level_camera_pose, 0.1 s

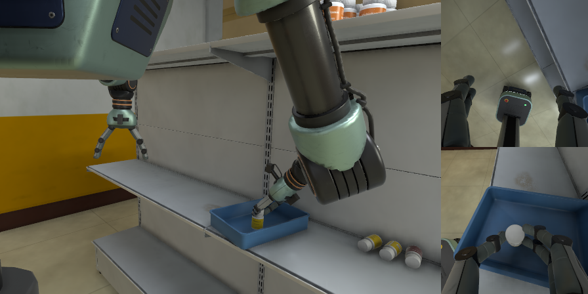R 124 335 802, -48 75 46, 68 -1 73, 23, tips 0 -20 145, 12 21 147, -12 19 146. L -317 198 910, -5 100 -1, 98 5 17, 126, tips 0 75 145, 12 -74 147, -12 -74 147. Camera 1085, 0 18 98, 100 -2 0
R531584450452575546568499573023t500500500i500500500m500500500 L421549478495600499598505517126t500500500i500500500m500500500

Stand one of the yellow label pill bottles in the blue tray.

R531586450455577545568497573009t500515494i500486496m500488496
